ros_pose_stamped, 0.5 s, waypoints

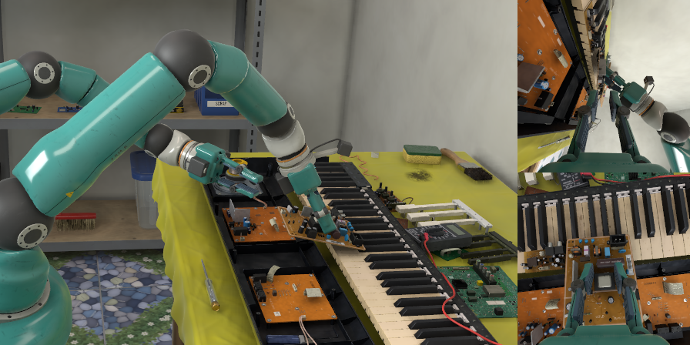R 596 -433 874, 32 -37 -87, -76 -65 -1, 34. L 595 -260 898, 11 -98 -19, 14 -17 97, 19. Camera -640 -1065 1502, 78 50 -36, 56 -83 6
right_pose: {position: {x: 0.5964, y: -0.4327, z: 0.8737}, orientation: {x: 0.880, y: -0.403, z: 0.231, w: 0.103}}
right_gripper: {position: 0.0344}
left_pose: {position: {x: 0.5953, y: -0.2604, z: 0.8983}, orientation: {x: 0.766, y: 0.089, z: -0.006, w: 0.636}}
left_gripper: {position: 0.0194}

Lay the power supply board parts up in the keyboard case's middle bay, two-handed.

right_pose: {position: {x: 0.5961, y: -0.4329, z: 0.8733}, orientation: {x: 0.880, y: -0.403, z: 0.228, w: 0.102}}
right_gripper: {position: 0.0000}
left_pose: {position: {x: 0.5905, y: -0.3106, z: 0.8737}, orientation: {x: 0.767, y: 0.086, z: -0.001, w: 0.636}}
